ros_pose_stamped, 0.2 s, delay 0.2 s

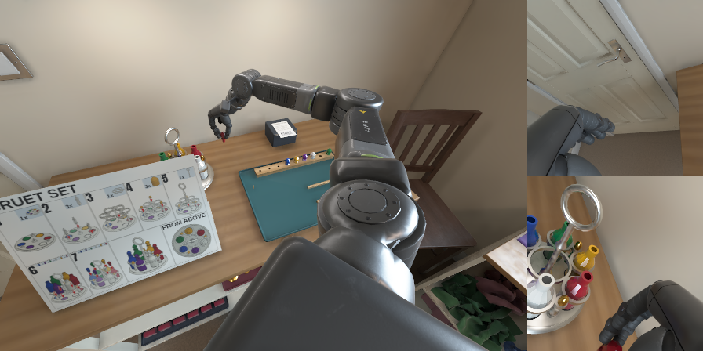R 526 -477 163, 0 0 -100, 98 22 0, 13, tips 15 30 124, 24 55 126, 6 60 125, -10 42 56, -22 42 51. L 567 210 458, 0 0 -100, -100 0 0, 96, tips 15 12 123, 21 -106 124, 4 -106 125, -13 -107 122, -28 -104 102. Base. Head -54 46. Camera 53 -67 603, 39 -56 -73, -81 -59 2
right_pose: {position: {x: 0.5262, y: -0.4772, z: 0.1633}, orientation: {x: -0.624, y: -0.782, z: -0.001, w: 0.003}}
right_gripper: {position: 0.0128}
right_thumb: {thumb_x: 0.0149, thumb_y: 0.0299, thumb_z: 0.1243}
right_index: {index_x: 0.0237, index_y: 0.0549, index_z: 0.1257}
right_middle: {middle_x: 0.0063, middle_y: 0.0605, middle_z: 0.1252}
right_ring: {ring_x: -0.0097, ring_y: 0.0419, ring_z: 0.0563}
right_little: {little_x: -0.0218, little_y: 0.0417, little_z: 0.0510}
left_pose: {position: {x: 0.5669, y: 0.2096, z: 0.4583}, orientation: {x: 0.707, y: -0.707, z: -0.002, w: 0.001}}
left_gripper: {position: 0.0960}
left_thumb: {thumb_x: 0.0151, thumb_y: 0.0120, thumb_z: 0.1231}
left_index: {index_x: 0.0211, index_y: -0.1056, index_z: 0.1242}
left_middle: {middle_x: 0.0040, middle_y: -0.1062, middle_z: 0.1253}
left_ring: {ring_x: -0.0125, ring_y: -0.1069, ring_z: 0.1215}
left_little: {little_x: -0.0281, little_y: -0.1044, little_z: 0.1022}
base: {forward: 0.0000, left: 0.0000, turn_left: 0.000}
head: {pan: -0.943, tilt: 0.807}

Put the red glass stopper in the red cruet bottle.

right_pose: {position: {x: 0.5930, y: -0.4140, z: 0.1748}, orientation: {x: -0.565, y: -0.825, z: -0.003, w: 0.001}}
right_gripper: {position: 0.0000}
right_thumb: {thumb_x: 0.0158, thumb_y: 0.0385, thumb_z: 0.1222}
right_index: {index_x: 0.0226, index_y: 0.0508, index_z: 0.1240}
right_middle: {middle_x: 0.0061, middle_y: 0.0563, middle_z: 0.1237}
right_ring: {ring_x: -0.0098, ring_y: 0.0417, ring_z: 0.0570}
right_little: {little_x: -0.0215, little_y: 0.0417, little_z: 0.0509}
left_pose: {position: {x: 0.5667, y: 0.2097, z: 0.4582}, orientation: {x: 0.707, y: -0.707, z: -0.001, w: 0.002}}
base: {forward: 0.0000, left: 0.0001, turn_left: 0.000}
